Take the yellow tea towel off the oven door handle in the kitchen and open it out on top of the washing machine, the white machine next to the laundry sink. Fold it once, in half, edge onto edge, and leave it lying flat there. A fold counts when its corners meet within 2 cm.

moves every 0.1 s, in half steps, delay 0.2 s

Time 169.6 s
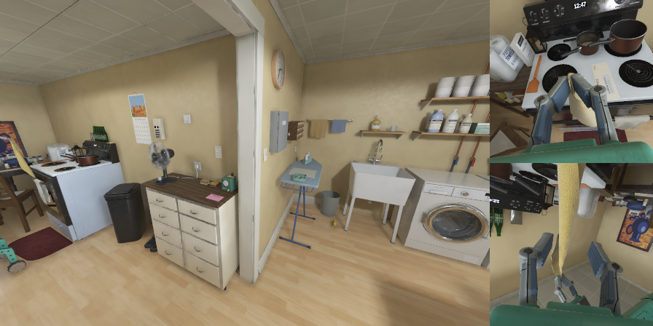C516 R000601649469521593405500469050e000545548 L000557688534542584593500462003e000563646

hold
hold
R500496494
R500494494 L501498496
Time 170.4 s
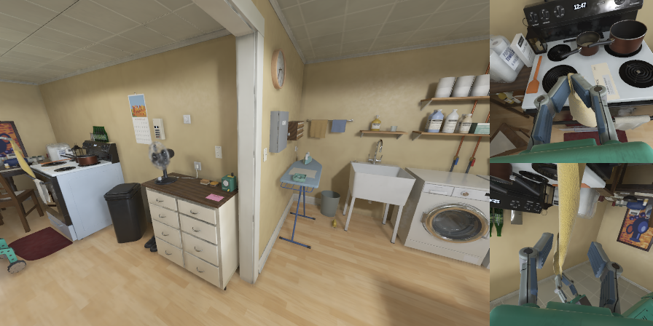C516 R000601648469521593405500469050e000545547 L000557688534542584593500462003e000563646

R501488496e501494503 L501486496e504490500
R501474496e500480504 L501474496e504476501
R501460496e502466505 L501460496e504464501
R501450498e500458500 L501450496e506456500
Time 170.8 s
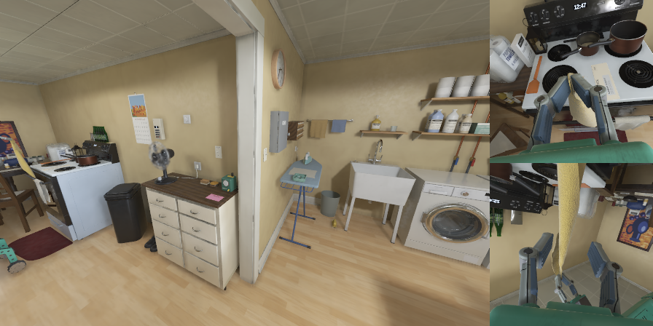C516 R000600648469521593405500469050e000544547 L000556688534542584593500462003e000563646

R501444498e499456497 L502444494e507454498
R501448496e501458498 L500446494e506456500
R501454496e501460503 L500452496e504458501
R501458496e502462505 L501458498e504460501
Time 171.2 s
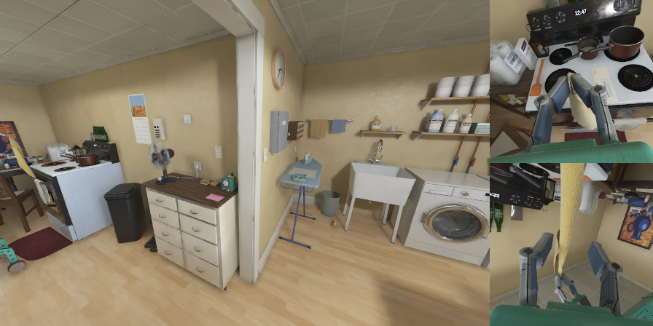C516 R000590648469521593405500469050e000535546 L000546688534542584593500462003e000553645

R501458498e502462507 L501460498e504460501
R501456498e500462504 L501458496e504460501
R501456496e500462504 L501456496e504460501
R501458496e502462505 L501456496e504460501
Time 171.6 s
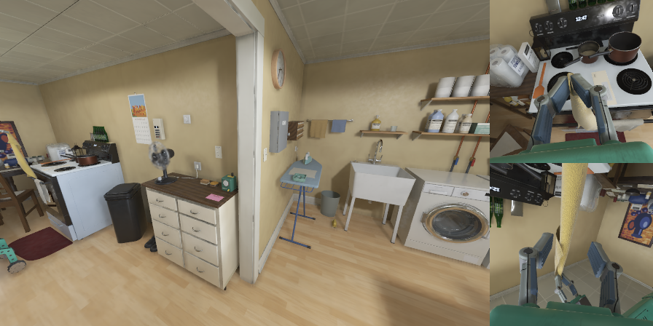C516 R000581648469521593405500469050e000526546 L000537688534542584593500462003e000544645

R501458496e502462507 L501458496e503460503
R501464496e502462511 L501464496e502462505
R500476496e503472514 L501476496e502472507
hold
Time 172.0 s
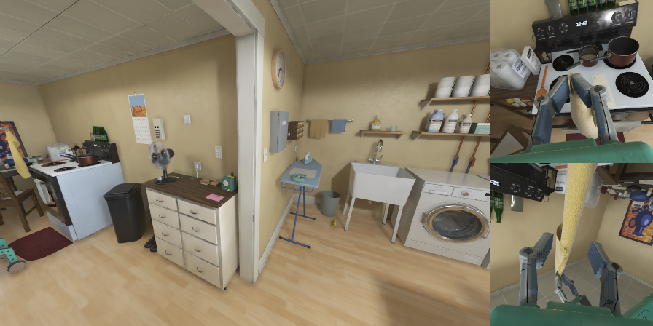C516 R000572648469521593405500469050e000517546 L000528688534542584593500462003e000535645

hold
hold
hold
L500494496
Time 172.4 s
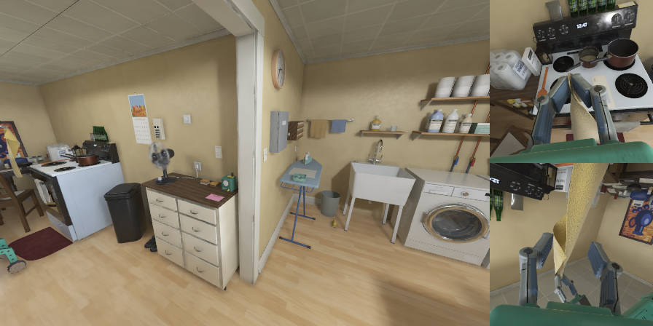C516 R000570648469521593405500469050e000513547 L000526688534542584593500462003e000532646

hold
hold
hold
hold
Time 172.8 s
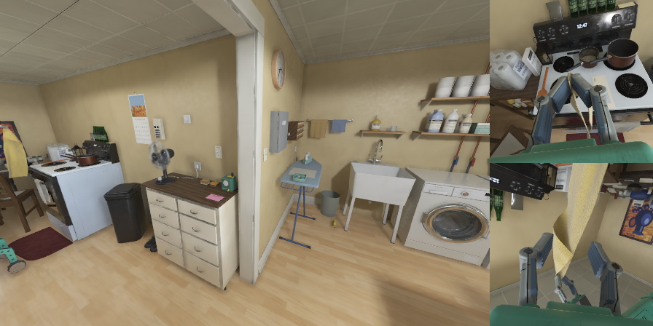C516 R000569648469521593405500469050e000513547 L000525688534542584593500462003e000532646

hold
hold
hold
hold
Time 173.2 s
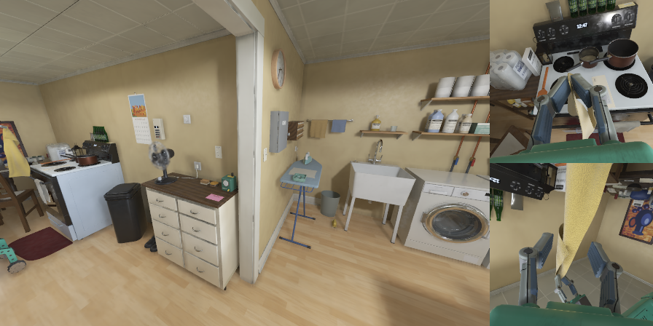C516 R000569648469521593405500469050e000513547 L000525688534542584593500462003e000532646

hold
hold
hold
hold
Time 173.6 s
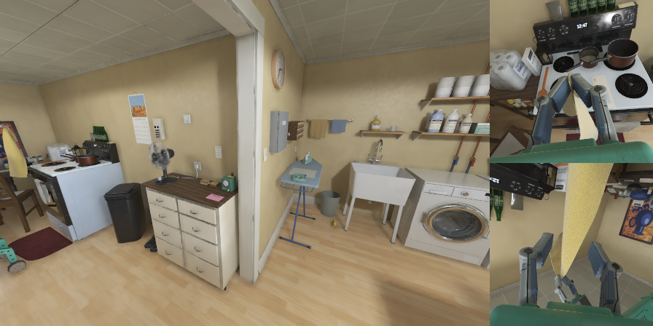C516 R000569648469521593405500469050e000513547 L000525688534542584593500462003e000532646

hold
hold
hold
hold
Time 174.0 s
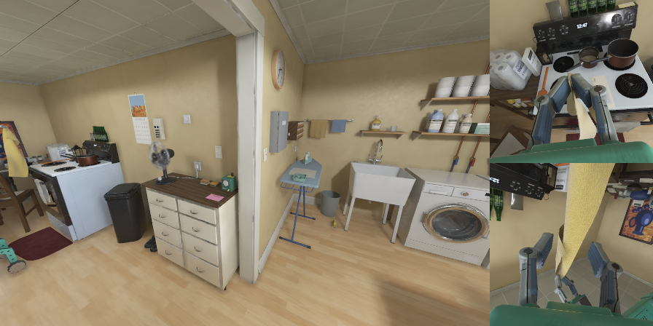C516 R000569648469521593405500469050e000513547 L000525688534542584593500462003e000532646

hold
hold
hold
hold
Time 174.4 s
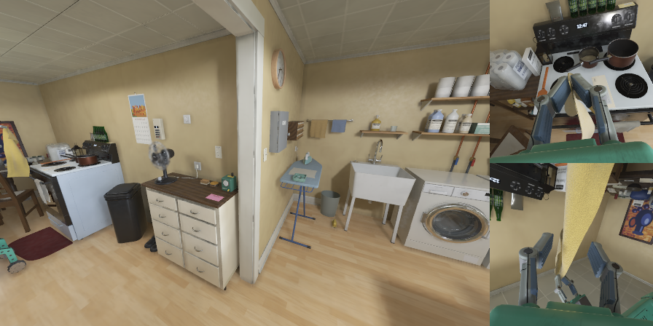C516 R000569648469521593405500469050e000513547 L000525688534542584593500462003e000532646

hold
hold
hold
hold
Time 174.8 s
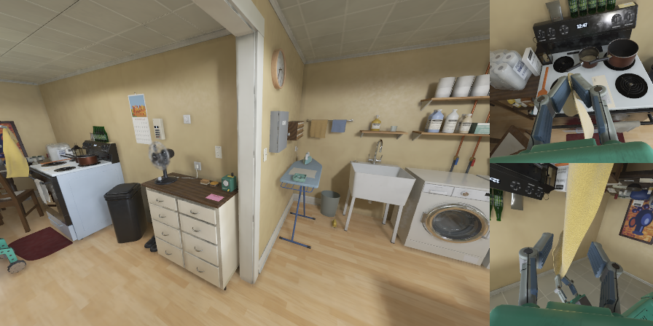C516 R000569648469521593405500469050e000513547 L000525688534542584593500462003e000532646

hold
hold
hold
hold
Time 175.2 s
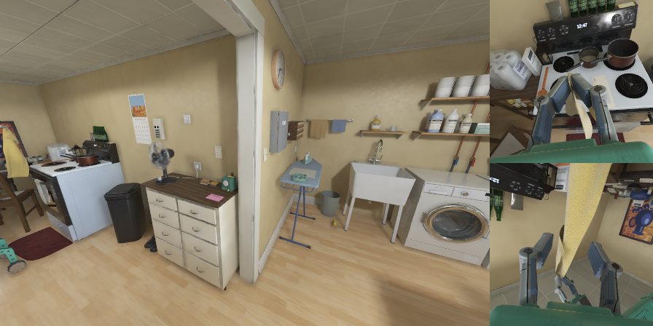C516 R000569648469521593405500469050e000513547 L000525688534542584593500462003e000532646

hold
hold
hold
hold
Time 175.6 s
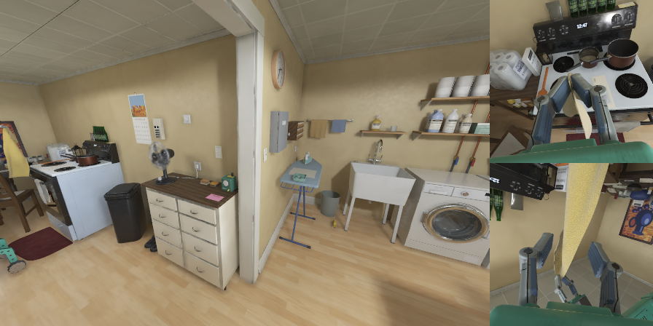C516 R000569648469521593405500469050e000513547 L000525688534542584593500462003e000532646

hold
hold
hold
hold
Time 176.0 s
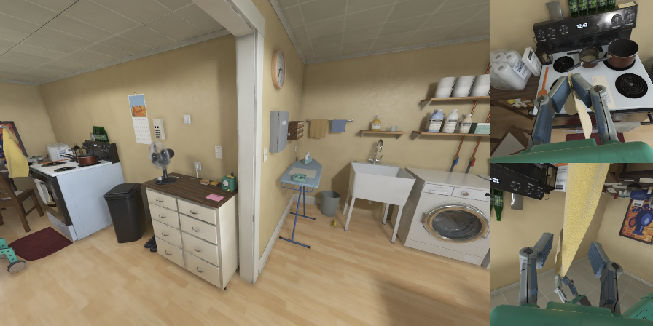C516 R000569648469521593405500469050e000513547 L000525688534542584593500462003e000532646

hold
hold
hold
hold
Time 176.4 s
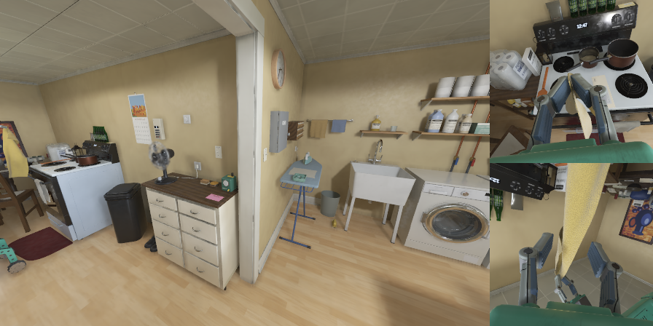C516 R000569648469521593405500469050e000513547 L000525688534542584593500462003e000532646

hold
hold
hold
hold
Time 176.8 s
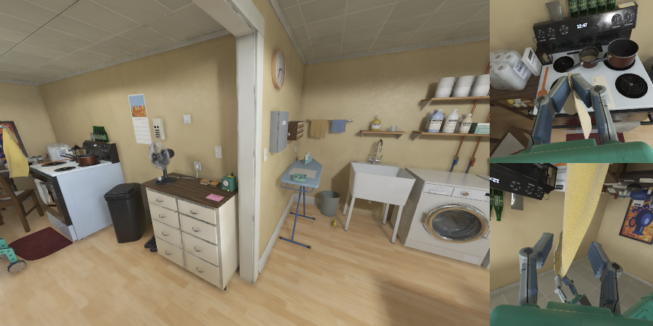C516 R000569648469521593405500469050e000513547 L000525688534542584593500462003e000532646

hold
hold
hold
hold
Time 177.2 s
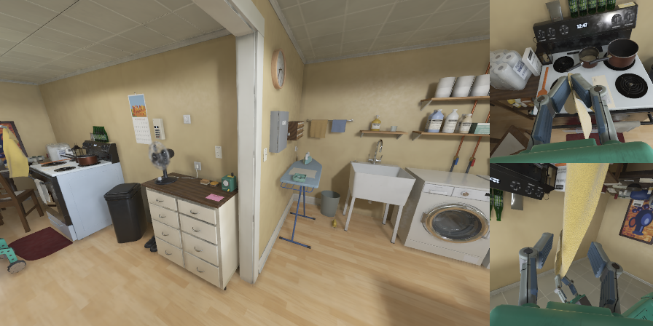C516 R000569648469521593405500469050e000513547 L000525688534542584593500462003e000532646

hold
hold
R500510496
R496526494
R491550490502498501500
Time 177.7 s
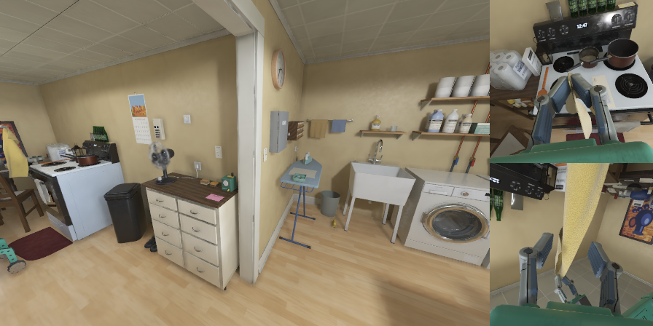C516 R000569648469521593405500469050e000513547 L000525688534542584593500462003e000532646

R487570489502498501497
R485584488502498501500e498540578
R483592487e490546584
R482596485502498501500e486556589
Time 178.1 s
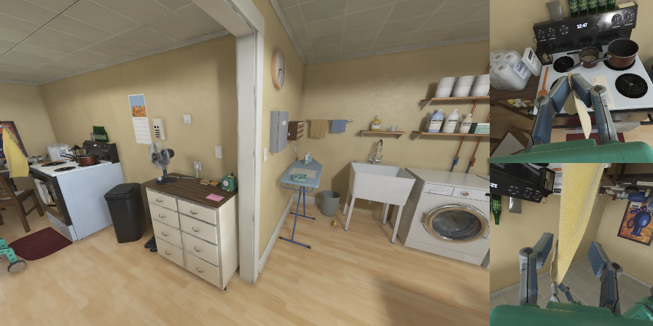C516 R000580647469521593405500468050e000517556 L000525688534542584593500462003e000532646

R482596485504496501500e483562590
R482594487
R482596485503498499500
R483592487e473578575
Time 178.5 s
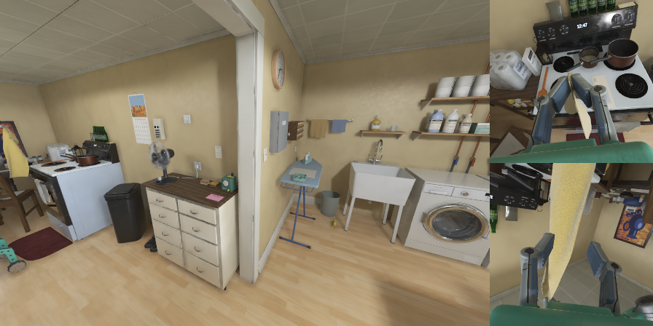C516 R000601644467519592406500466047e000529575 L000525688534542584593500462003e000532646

R484588492502498501500e473576567
R487580499e474574557
R489574507e478568547
R491566514500498500500e482562536
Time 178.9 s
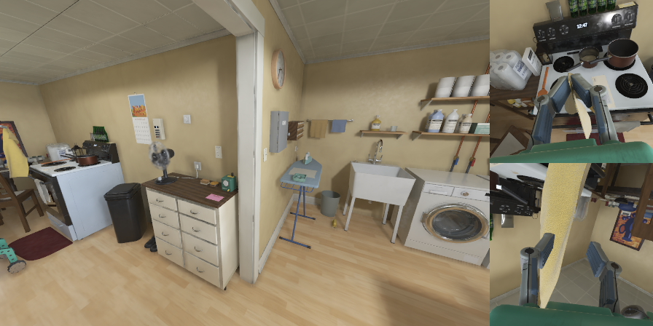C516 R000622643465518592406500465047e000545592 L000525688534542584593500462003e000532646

R491560518e506570530
R492558521e520580527
R494558521e509572523
R495554519e495558518
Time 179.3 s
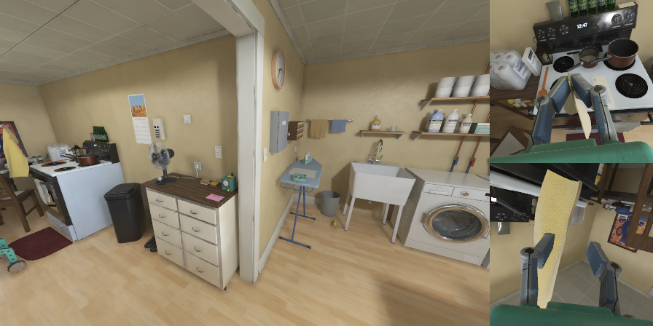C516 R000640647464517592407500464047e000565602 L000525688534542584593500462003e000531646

R492548514e501556513
R494534511e510550508
R498520506e514536503
R501508503
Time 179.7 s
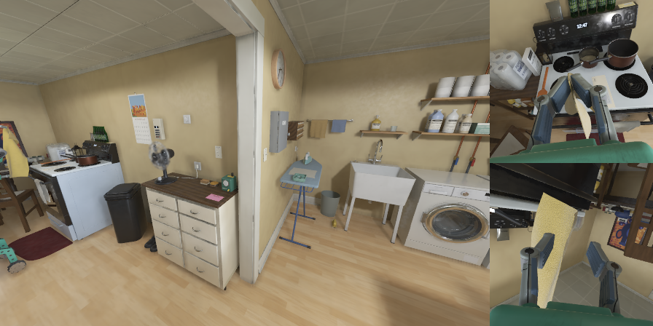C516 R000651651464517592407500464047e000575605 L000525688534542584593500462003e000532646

hold
hold
hold
hold
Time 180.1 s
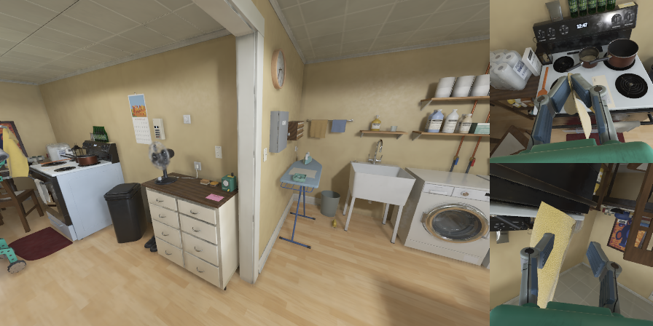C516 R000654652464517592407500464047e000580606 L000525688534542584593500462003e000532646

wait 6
R499498502502500501495
R496498509502500501488
R490498520
R487498527500500500479
R487498527
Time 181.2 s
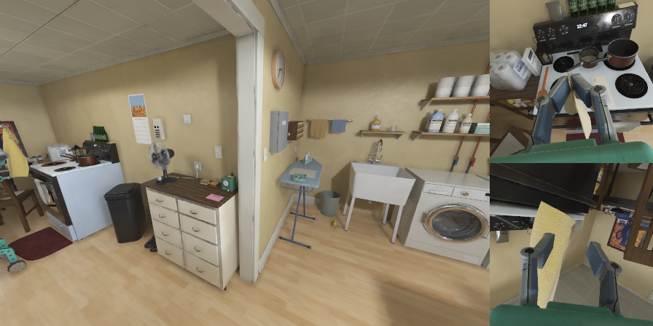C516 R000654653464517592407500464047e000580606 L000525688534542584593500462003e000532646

R487498527500500500496
R491498522
R495498513
hold
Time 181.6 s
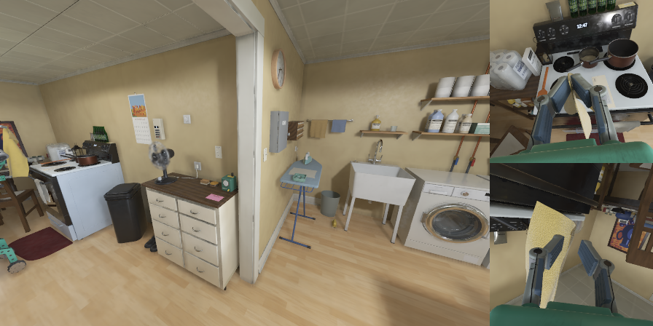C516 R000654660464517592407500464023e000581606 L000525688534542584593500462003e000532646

hold
hold
R501500503
R500504506
